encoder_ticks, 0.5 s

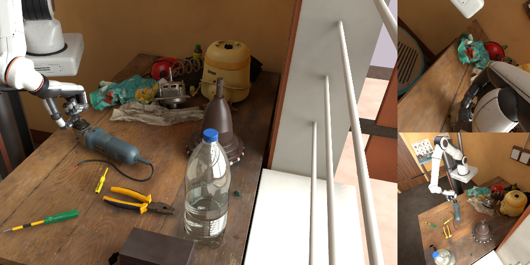R joints 86 35 109 9 81 160, 202 -403 826, 26 -11 -96, 41 91 1, 0, tips 24 55 155, 26 77 157, 9 61 92, -14 58 82, -30 58 74. Torso joints 534. Base. Camera 442 -1478 1511, 14 81 -56, 99 -15 3
3021,2445,3292,2146,2967,3863,0,24,55,155,26,77,157,9,61,92,-14,58,82,-30,58,74,534,0,0,2048

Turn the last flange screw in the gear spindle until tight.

2949,2501,3187,1916,3113,3664,0,24,53,155,26,81,157,9,62,100,-13,56,88,-30,56,81,534,0,0,2048
